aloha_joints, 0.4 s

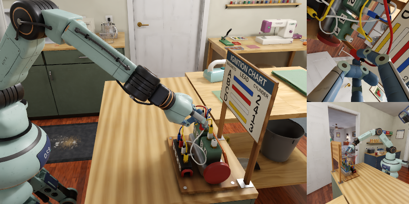R joints 29 33 82 63 35 -80, 674 -245 1100, 73 13 -67, 67 5 74, 19, tips 0 28 103, 10 0 147, -13 4 149. Torso joints 292. Base. Camera 452 -806 1514, 11 86 -50, 99 -13 -1
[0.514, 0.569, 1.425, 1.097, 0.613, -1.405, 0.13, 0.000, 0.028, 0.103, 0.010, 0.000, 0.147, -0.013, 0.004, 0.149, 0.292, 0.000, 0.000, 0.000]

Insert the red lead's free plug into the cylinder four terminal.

[0.478, 0.682, 1.380, 1.451, 0.527, -1.717, 0.02, 0.000, 0.028, 0.103, -0.006, -0.001, 0.139, 0.003, 0.001, 0.142, 0.292, 0.000, 0.000, 0.000]
